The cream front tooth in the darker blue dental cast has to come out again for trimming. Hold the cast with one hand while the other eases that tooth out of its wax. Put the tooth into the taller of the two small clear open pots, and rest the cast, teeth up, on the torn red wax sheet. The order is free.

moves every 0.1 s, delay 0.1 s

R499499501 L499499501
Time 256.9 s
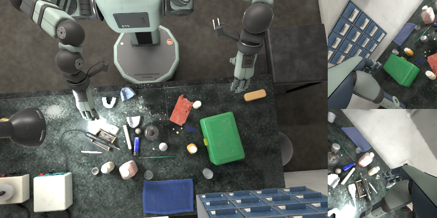C585 R442688273500600500505500400081t513490603i518589604m503590605r489590602e400650348 L559674295500600501496499600081t513510603i518411604m503411605r489410602e520644363

hold
Ri501500500r500491501
Rm501500500r500464495
Ri502500500m502500500r502447473
Rr502458456
Rr502482464
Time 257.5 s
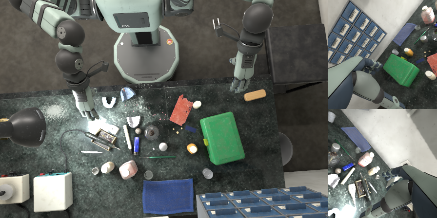C585 R442688273500600500505500400081t513490603i519589604m504590605r489552595e400650348 L559674295500600501496499600081t513510603i518411604m503411605r489410602e520644363

Rr501496482
Rr500499494
Rr500500495
Lm500501500
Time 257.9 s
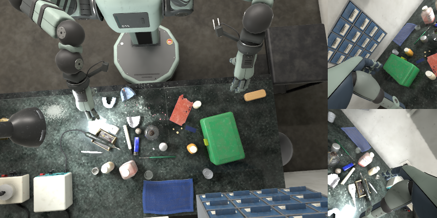C585 R442688273500600500505500400081t513489603i520589604m505590605r492533559e400650348 L559674295500600501496499600081t513510603i518411604m503411605r489410602e520644363

Li498500500m500516499r500509501
Li497500500m500537488r500536496
Li496500500m501547468r502553473
Li497500500m502534463r502543457
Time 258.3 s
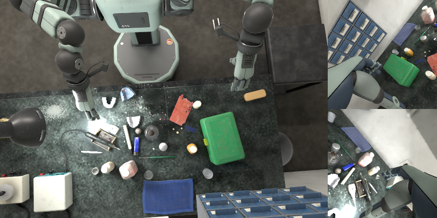C585 R442688273500600500505500400081t513489603i520589604m505590605r491534555e400650348 L559674295500600501496499600077t513510603i516411604m503430603r489424603e520644363

Lr502520463
hold
Lm500501494r500501494
Ri500499501 Lr500499495
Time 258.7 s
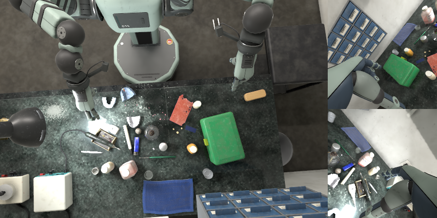C585 R442688273500600500505500400081t513489603i520589604m505590605r491534555e400650348 L559674295500600501496499600061t513511603i513411604m505463567r491467560e520644363

R500501502500498500500t500502501i500498501m500499500 L498505500499501500500t500497501i500503501
R501504503501495499500t500507502i500495502m500496501r500500499 L494513499498502500500t500493501i500507501e489500500
R502507504501492499500t500501500i500499500m500498500r500500501 L490520497498504500500t500490501i500510501e485500503
R502509505502489499500i500501500 L487524496498505500500t500489500i500510500e484500502
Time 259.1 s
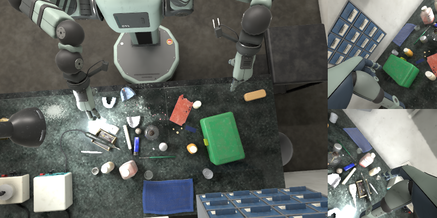C585 R443688273500600501508501400081t513492604i520586605m505588606r491534555e398651348 L558677294500600500497500600056t513508604i513415605m505464563r491466555e518645363

R503511506503486498500r500500501 L487527495497505500500t500489500i500510500
R505513506503483498500t500499500 L487529495497505500500t500489500i500510500
R505514507503482498500 L487529495498505500500t500489500i500510500
R505515507503482498500 L487528496498506500500t500489500i500511500
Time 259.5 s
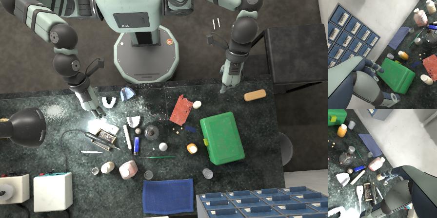C585 R444693275501600505528504404081t513491604i520587605m505587605r491534556e392653346 L553688292499600496504504600035t513494605i513428605m505464563r491466555e511645362

R505514507503482498500 L487528496497506501500t500490500i500511500
R506515508503482498500 L488528496497505501500t500492500i500511500
R506515508503481498500 L488529495497505500500t500491500i500504500
R506515507504481498500 L487529495497505500500t500497500i500505500
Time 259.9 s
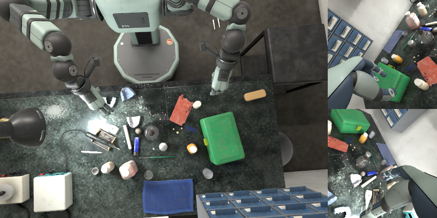C585 R447700278502600510552507415081t513491604i520587605m505587605r491534556e386657343 L547700289498600492512508599016t513481605i513442605m505464563r491466555e507647358

R505514506504482498500 L487528495497505501500t500496500
R506514507503482498500 L488528496498505501500t500495499i500506499m500500499
R506514507503482498500 L488528496498506500500t502480493i503519493m500500498r500500498
R506515508503482498500 L487528496497506500500t500498499i500502499m500499500r501500500e504503492
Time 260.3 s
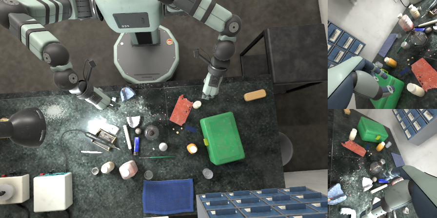C585 R449706280501599515574509433081t513491604i520587605m505587605r491534556e383662339 L542713287497599489520511597008t513476605i513447605m505464562r491466555e504650354

R506515507504482498500 L487528495497505501500t499505502i498494502m500500501r500500501e506503492
R506514507504482498500 L488528495497505501500t499509503i498490503
R506515507503482498500 L490526496497505500500
R506515507503481499500 L491521497498504500500
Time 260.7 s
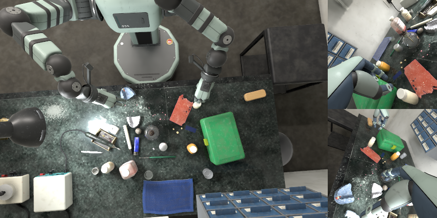C585 R452712283499598521589510456081t513491604i520587605m505587605r491534556e383665335 L536725284495599485528515595006t513474604i513448605m505463563r492466555e506651350

R506514508503481499500 L494513499499502500500
R506514508503482498500 L497506500
R506515507503482498500
R506515507503482498500
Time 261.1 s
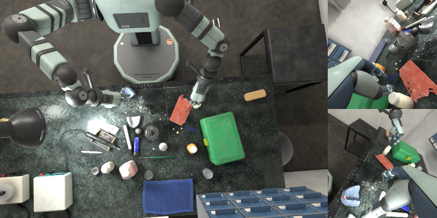C585 R454719286495597524598509483081t513491604i520587605m505587605r491534556e386668331 L534732283495599484531517593008t513475605i513446605m505464563r491466556e507653346

R506515508504482498500
R506515508504482498500
R506514507503482498500
R506514507503482499500
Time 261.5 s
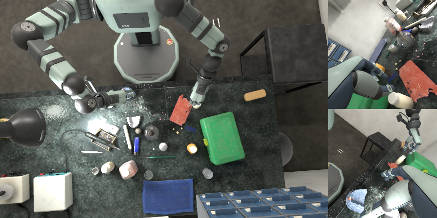C585 R456726289491596528599506510081t513491604i520587605m505587605r491534556e391670326 L534732283495599484531517593008t513475605i513446605m505464563r491466556e506653346

R506515508503481499500
R506515508503482498500
R506514507503483498500
R505514507503484498500
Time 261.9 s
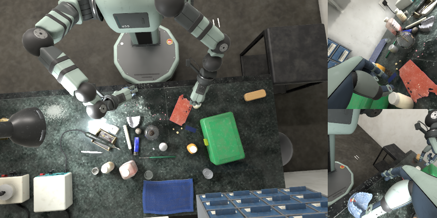C585 R459732291486595529593503537081t513491604i520587605m505587605r491534556e399672322 L534732283495599484531517593008t513475605i513446605m505464563r491466556e506653346

R503516506502488499500
R502518504501493500500
R501515502500497500500
R500507501
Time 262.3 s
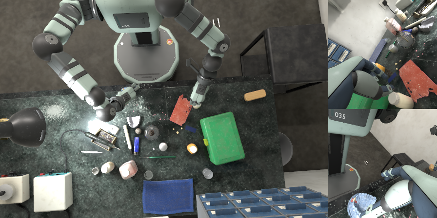C585 R460739293482594529585500553081t513491604i520587605m505587605r491534556e405675319 L534732283495599484531517593008t513475605i513446605m505464563r491466556e506653346

hold
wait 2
L500499501
R500499502
L500499502
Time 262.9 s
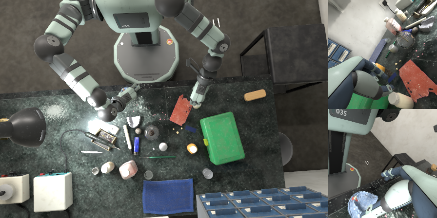C585 R461741293482594529585500553081t513491604i520587605m505587605r491534556e406675318 L534732283495599484531517593008t513475605i513446605m505464563r491466556e506653346

hold
R499499501
hold
hold
R498505499500499500500
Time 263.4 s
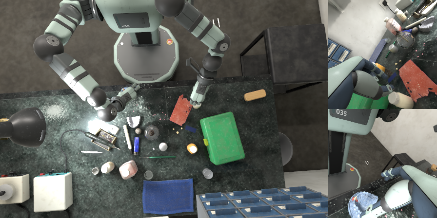C585 R460741293482594529585500553081t513491604i520587605m505587605r491534556e405675318 L534732283495599484531517593008t513475605i513446605m505464563r491466556e506653347

R496514495
R495521494500498500500
R495524495
R497522497500499500500
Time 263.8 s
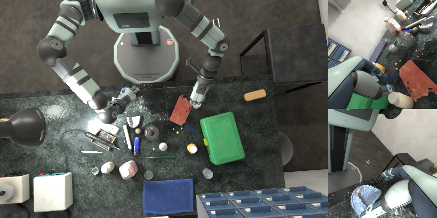C585 R459747291481594528583500555081t513491604i520587605m505587605r491534556e407678317 L534732283495599484531517593008t513475605i513446605m505464563r491466556e506653347

R499518499
R499515501
R499514502
R500510501
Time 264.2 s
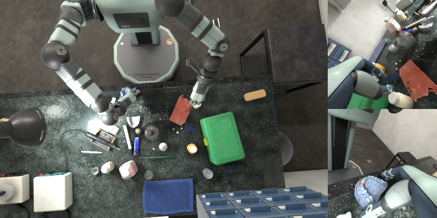C585 R458755291481594529583500556081t513491604i520587605m505587605r491534556e408682314 L534732283495599484531517593008t513475605i513446605m505464563r491466556e506653347

L499499501
hold
hold
Ri500499500
R499499501t500504501i500496501m500496500
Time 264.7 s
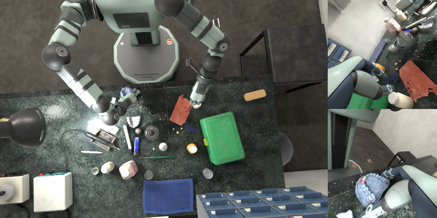C585 R458757290481594528583500556081t513491604i520587605m505587605r491534556e408683314 L534732283495599484531517593008t513475605i513446605m505464563r491466556e506653347

R499498501t500505501i500495500m500495500
R499498501t500506500i500495500m500495500
Rt500504500i500496500m500495500
Rt500504500i500496500m500495500
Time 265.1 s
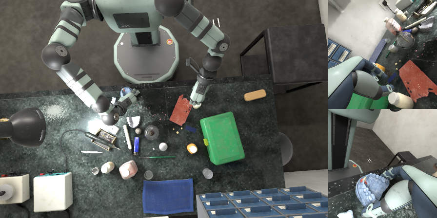C585 R458757290481594528583500556071t513497605i520581605m505582605r491534556e408683314 L534732283495599484531517593008t513475605i513446605m505464563r491466556e506653347

Rt500504500i500495500m500495500
Rt500504500m500495500
R500498501t500499500i500496500m501500500
R500491501500501500500t500501500i501500500
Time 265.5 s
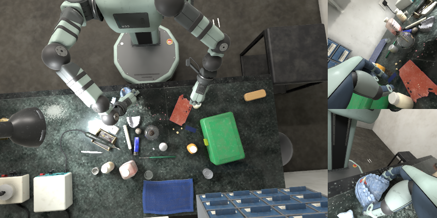C585 R458757290481594529583500556065t513500604i520576605m505578605r491534556e408683314 L534732283495599484531517593008t513475605i513446605m505464563r491466556e506653347

R501484500500503500500t500512501i500496501m500495500r500500498
R508482498500506500500t501522500i499492500m499490499
R517485495500510500500t501527498i499487500m499486499r500500497 L500499501
R527492491500514500500i499491499
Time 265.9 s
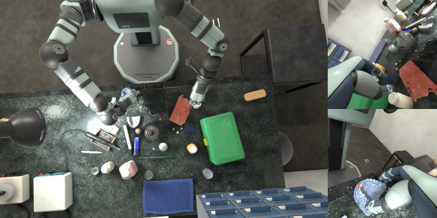C585 R461751290483594530586500550045t514513605i519570606m505572605r491534554e407681315 L534732283495599484531517593008t513475605i513446605m505464563r491466556e506653347

R534497488500517500500t501521493i499484497m500484497r500500498
R538500487500519500500t499495501i501499500m500501501r500500503e513519491
R540500487500519500500t499493502i501499500m500501501r500500503
R539499488500519500500t499494503i501499501m500500502
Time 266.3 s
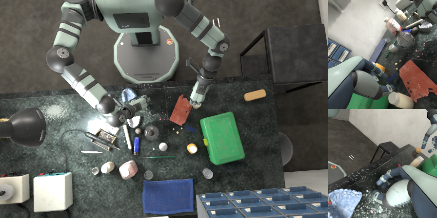C585 R476750284491594534596500527019t514528603i519559605m505561604r491534554e410686312 L534732283495599484531517593008t513475605i513446605m505464563r491466556e506653347

R539499488499519500500
R539499488499519499500t500503500i500496500m500495500
R539499488499518499500t500504500i500495500m500495500
R539499487499518500500t500504500i500495500m500495500
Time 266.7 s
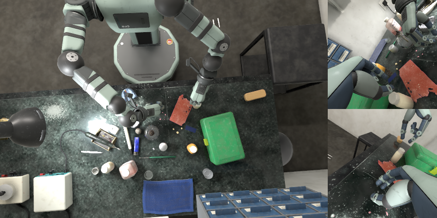C585 R493749279500594535600500500018t513526604i520556605m505558605r491534555e417691310 L534732283495599484531517593008t513475605i513446605m505464563r491466556e506653347

R538499488500519500500i500495500m500495500
R538499488500519499500t499503500i500495500m500495500
R537499488499518499500t499504500i500495500m500495500
R535499489499517500500i500495500m500495500
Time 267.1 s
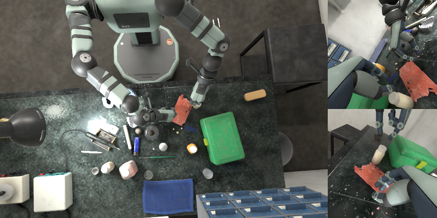C585 R510749273510594533596500473008t513530604i520549605m505552605r491534555e428695310 L534732283495599484531517593008t513475605i513446605m505464563r491466556e506653347

R532500490499516500500t500504500i500495500m500495500
R523504493500512500500t500504500i500495500m500495500
R513508496500507500500t500504500i500496500m500494500
R505506499t500503499i499497499m500498499
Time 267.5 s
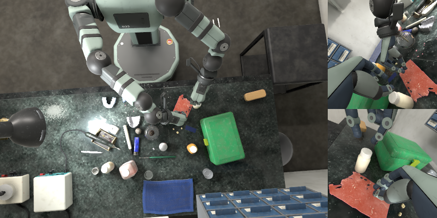C585 R522751269515594531589501454000t512535605i520544606m505546606r491534555e440698313 L534732283495599484531517593008t513475605i513446605m505464563r491466556e506653347

Rt502514495i498492497m500493497r500500498
Rt503523490i497488495m499490494
Rt502515494i498492497m500493497r500500497
Rt501504499i498497499m501498499
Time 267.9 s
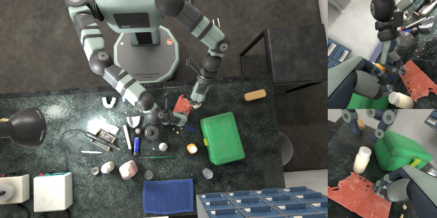C585 R523752268516594531588500453000t513542603i521540605m503541604r491534554e442699314 L534732283495599484531517593008t513475605i513446605m505464563r491466556e506653347

Rt500497501i498501500m502501501r500500498
R498499501i499500500m500500501r500501498
R497499501t499498500i500499500r500501499
Rm499500500
Rr500500501
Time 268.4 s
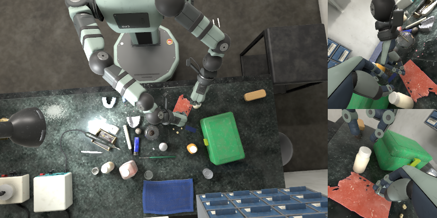C585 R523752268516594530588500453000t513541603i521543606m505542605r491535551e442699313 L534732283495599484531517593008t513475605i513446605m505464563r491466556e506653347

Rt500499500
Rt500500499
hold
R494499503500498500500t499495501i501504501m499505502
R487498506499495500500t499476504i504520503m500523505r500499501
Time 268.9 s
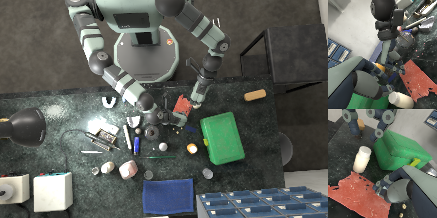C585 R523752268516594531588500453000t512540602i521542605m504542605r491535552e442699313 L534732283495599484531517593008t513475605i513446605m505464563r491466556e506653347

R477497509499491500500t499455502i503540501m500538504r500499503
R469496511500488501500t500454498i502539499m501541499r500499503
R465495512500486502500t501470496i500529496m501528496e475492495
R464495513500484502500i497516496r500500501e476493496
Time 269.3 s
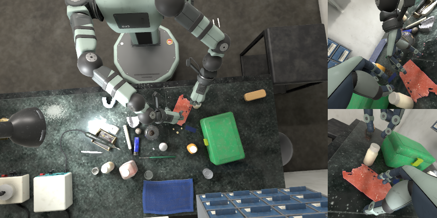C585 R512751272510594531594501466071t512496605i524578607m504582608r491533555e433696311 L534732283495599484531517593008t513475605i513446605m505464563r491466556e506653347

R462495514500484502500t501496499e475491498
R462495514500484502500t500499500m500501499e477489500
R462495514499484502500e479489501
R463495513499484502500i499500500m501499500
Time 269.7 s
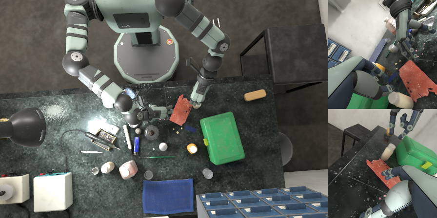C585 R497749277500595532599503489081t513489603i521589604m505590606r491533555e422692310 L534732283495599484531517593008t513475605i513446605m505464563r491466556e506653347

R462495513500484502500
R462495513500484502500
R463495514500484502500
R463495514500484502500
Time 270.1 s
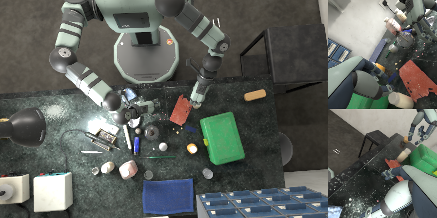C585 R480747282491595530599506513081t512489603i520589604m506590606r491533555e413686312 L534732283495599484531517593008t513475605i513446605m505464563r491466556e506653347

R464496514500484502500
R465496513499485502500
R470496511499487501500
R476496509500490501500
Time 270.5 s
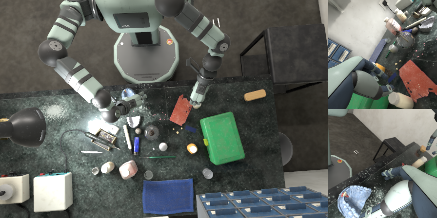C585 R465746287482595526594509534081t512489603i520589604m506590606r491533555e407679316 L534732283495599484531517593008t513475605i513446605m505464563r491466556e506653347

R485498507500493501500
R493499503
hold
hold
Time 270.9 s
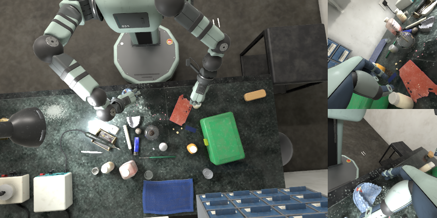C585 R459745289479595524590509542081t512489603i520589604m506590606r491533555e405676318 L534732283495599484531517593008t513475605i513446605m505464563r491466556e506653347

hold
hold
hold
R501500502
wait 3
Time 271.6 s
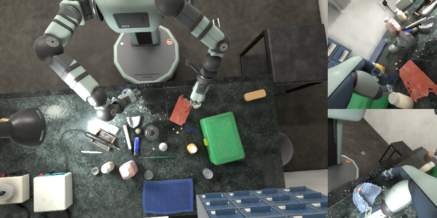C585 R460745289479595524590509542081t512489603i520589604m506590606r491533555e405676318 L534732283495599484531517593008t513475605i513446605m505464563r491466556e506653347

R500507500
R500515500
R500519500501499499500
R500518501
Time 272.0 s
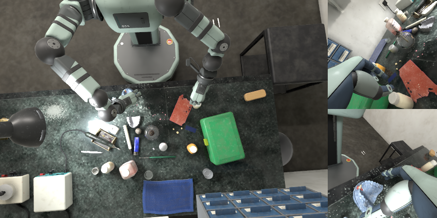C585 R460749289479595524590509542081t512489603i520589604m506590606r491533555e405678317 L534732283495599484531517593008t513475605i513446605m505464563r491466556e506653347

R500516501
R500513501
R500510501
R500507501
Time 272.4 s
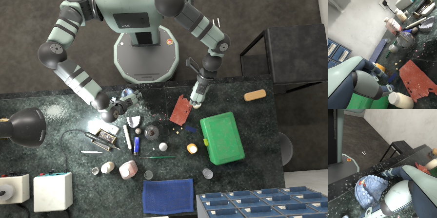C585 R460756289480595525590508543081t512489603i520589604m506590606r491533555e406681315 L534732283495599484531517593008t513475605i513446605m505464563r491466556e506653347

R500504501
hold
hold
Rm498501500
hold
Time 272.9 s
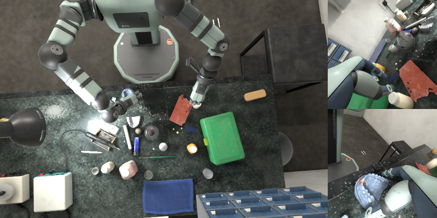C585 R460757289481595525590507543081t512489603i520589604m507589605r491533555e405682314 L534732283495599484531517593008t513475605i513446605m505464563r491466556e506653346

R499502502
hold
hold
Rm498501500
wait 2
R500501501t500509502i500497501m499496501
R500500501t500511502i500495501m499494501
hold
R499500501t500505500i500495500m500494500
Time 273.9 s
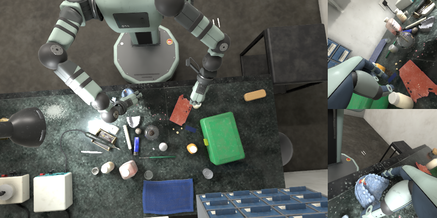C585 R460757289481595525590507543079t512496604i520586605m506589605r491533555e405682314 L534732283495599484531517593008t513475605i513446605m505464563r491466556e506653346

Rt500504500i500495500m500495500
Rt500503500i500495500m500494500
Rt500505500i500495500m499494501
R500499501t500505500i500495500m499494501
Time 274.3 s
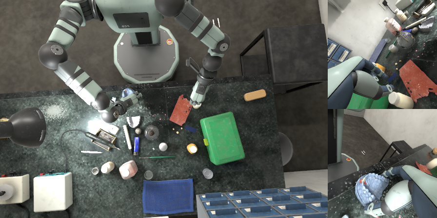C585 R460757289480595525590508543067t512502605i520580605m506584605r491533555e406682314 L534732283495599484531517593008t513475605i513446605m505464563r491466556e506653347

R500497501t500501500i500499500m499499500
R499495501t501511500i499496501m500495500r500500499
R499492501t501522499i499491501m500490500r500500498
R500489501t502528497i499487500m500486499r500500497
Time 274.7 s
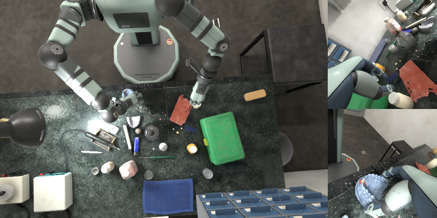C585 R460756289480595525590508543064t512503604i520578605m505582605r491533555e406682315 L534732283495599484531517593008t513475605i513446605m505464563r491466556e506653347

R500488501t501524497i499488500m500486499
R500488501t501525496i499486499m500484498r500500498
R500492501t501526495i499486499m500483498r500500498
Rr500500498
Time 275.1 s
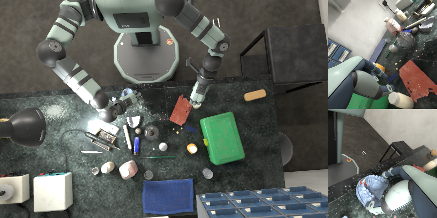C585 R460752289480595525590508543057t513508605i520574606m505580605r491534552e405679316 L534732283495599484531517593008t513475605i513446605m505464563r491466556e506653347

Rr500500498
hold
Rr500501498
R505500499500502500500
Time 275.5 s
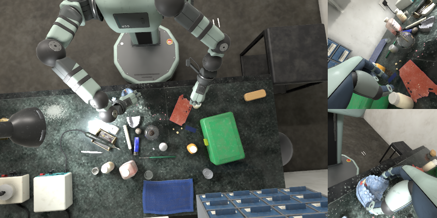C585 R460751289480595525590508543056t512507604i520574605m505579605r491534549e406679316 L534732283495599484531517593008t513475605i513446605m505464563r491466556e506653347

R510500497500505500500
R516500495500508499500
R520500494501510499500r500501499
R525500493501512499500
